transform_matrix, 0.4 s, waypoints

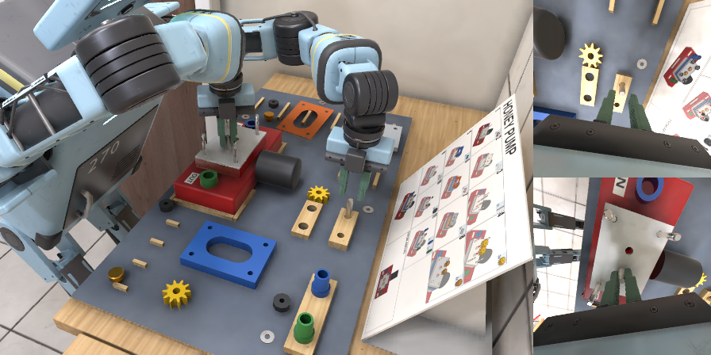R 312 104 110, 0 0 -100, 86 51 -1, 11. L 597 65 93, 0 0 -100, 100 2 0, 25. Base. Camera 685 -585 626, -30 73 -62, 92 39 1
right matrix: -0.509 0.861 -0.005 0.312 0.861 0.509 -0.004 0.104 -0.001 -0.006 -1.000 0.110; gripper: 0.011
left matrix: -0.018 1.000 0.001 0.597 1.000 0.018 0.001 0.065 0.001 0.001 -1.000 0.093; gripper: 0.025
base: 0.000 0.000 0.000

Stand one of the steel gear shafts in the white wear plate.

right matrix: -0.508 0.861 -0.004 0.312 0.861 0.508 -0.003 0.104 0.000 -0.005 -1.000 0.111; gripper: 0.009
left matrix: -0.018 1.000 0.003 0.597 1.000 0.018 0.001 0.065 0.001 0.003 -1.000 0.079
